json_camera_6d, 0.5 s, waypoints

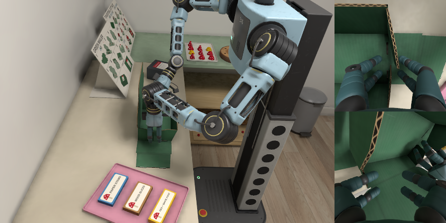R -76 -49 1251, -53 83 -15, 40 9 -91, 41, tips 19 -29 113, 19 29 113, -19 29 113, -19 -29 113. L -51 104 1134, 0 80 60, 0 60 -80, 33, tips 19 24 131, 19 -25 131, -19 -25 131, -19 25 131. Base. Camera 1558, 5 -80 -60
{"right": {"position": [-0.076, -0.049, 1.251], "rotation": [0.745, 0.543, 0.387, 0.405, 0.093, -0.910], "gripper": 0.041, "thumb": [0.019, -0.029, 0.113], "index": [0.019, 0.029, 0.113], "middle": [-0.019, 0.029, 0.113], "ring": [-0.019, -0.029, 0.113]}, "left": {"position": [-0.051, 0.104, 1.134], "rotation": [1.000, -0.001, -0.005, -0.003, 0.600, -0.800], "gripper": 0.033, "thumb": [0.019, 0.024, 0.131], "index": [0.019, -0.025, 0.131], "middle": [-0.019, -0.025, 0.131], "ring": [-0.019, 0.025, 0.131]}, "base": [0.000, 0.000, 0.000]}

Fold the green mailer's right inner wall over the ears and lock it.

{"right": {"position": [-0.077, -0.046, 1.252], "rotation": [0.747, 0.544, 0.382, 0.408, 0.079, -0.910], "gripper": 0.044, "thumb": [0.019, -0.034, 0.115], "index": [0.019, 0.029, 0.114], "middle": [-0.019, 0.029, 0.114], "ring": [-0.019, -0.029, 0.114]}, "left": {"position": [-0.051, 0.104, 1.134], "rotation": [1.000, 0.001, -0.002, -0.002, 0.602, -0.799], "gripper": 0.019, "thumb": [0.019, 0.017, 0.131], "index": [0.019, -0.018, 0.131], "middle": [-0.019, -0.016, 0.131], "ring": [-0.019, 0.017, 0.131]}, "base": [0.000, 0.000, 0.000]}
